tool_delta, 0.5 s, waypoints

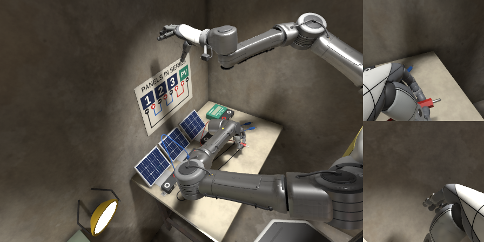R -72 321 807, -60 66 45, -61 -74 28, 104, tips 9 -10 133, 25 112 135, 7 113 135, -11 113 131. L 243 839 718, 33 91 -23, -55 -1 -84, 1, tips 18 -38 122, 19 -63 123, 7 -47 71, -11 -45 62. Base. Camera 915, -7 66 75, 99 10 0

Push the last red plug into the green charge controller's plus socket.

R500500500500500500500t500500500i500500500r500500500 L513449432502459493499t500488496i502512494m500499497r500498497 B500500500
